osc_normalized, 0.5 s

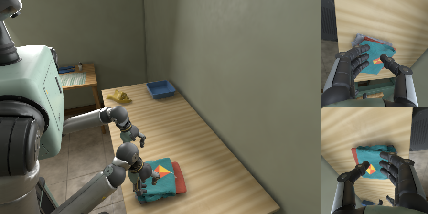R 379 -128 186, 29 3 -96, -94 19 -28, 23, tips 0 -22 145, 23 21 146, 0 19 146, -23 21 146. L 387 87 186, 29 -4 -96, 94 19 28, 26, tips 0 23 145, 23 -20 146, 0 -21 146, -23 -20 146. Base. Camera 268 -572 897, 28 77 -57, 94 -34 0

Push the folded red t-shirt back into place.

[0.289, -0.080, 0.028, 0.050, 0.125, -0.101, 0.82, 0.000, 0.032, -0.006, 0.000, -0.016, 0.000, 0.000, -0.017, 0.000, 0.000, -0.016, 0.000, 0.300, 0.029, 0.031, -0.051, 0.136, 0.108, 0.71, 0.000, -0.008, 0.006, 0.000, 0.006, 0.000, 0.000, 0.008, 0.000, 0.000, 0.010, 0.000, 0.000, 0.000, 0.000]
